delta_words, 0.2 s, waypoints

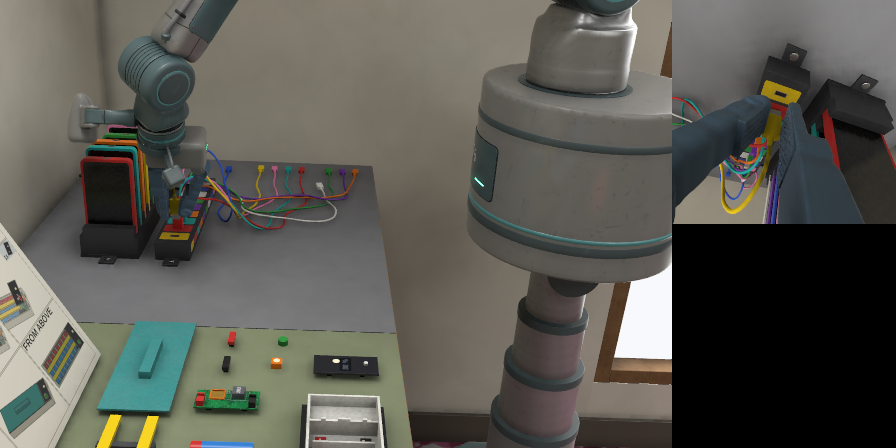R -235 455 1065, -6 92 39, -100 -2 -9, 14. Base. Camera 539, 2 40 91, 100 -4 0

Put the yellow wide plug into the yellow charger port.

R left 3 down 1 away 1 tipaway 0 close 6 B500500500
